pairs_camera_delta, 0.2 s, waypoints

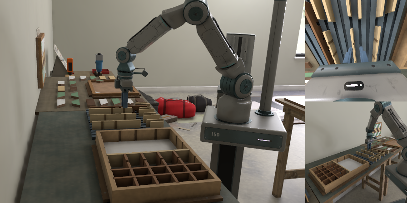R -126 14 1494, -5 96 27, 26 27 -93, 21. Base. Camera 502, 5 -96 -26

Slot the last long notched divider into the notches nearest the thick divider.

position x=-15 y=-16 z=+55 rotation rx=+0.1 ry=+0.0 rz=+0.1 | base forward=+0 left=+0 turn_left=+0.0
